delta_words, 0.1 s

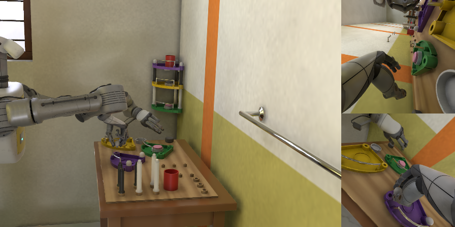R -232 585 1929, 1 100 0, 90 0 44, 13, tips 16 36 133, 26 65 135, 6 66 135, -11 47 60. L -40 574 2134, 80 58 -16, -13 43 89, 64, tips 12 -11 134, 26 -91 136, 7 -90 136, -11 -43 72. Base. Camera 663, 1 22 98, 100 -3 0

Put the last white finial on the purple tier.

R left 1 down 16 away 1 ccw 1 close 13t499520493i498490497m500489495r500499500 L right 0 open 1t500501500i500500500m500500500r500500500 B500500500
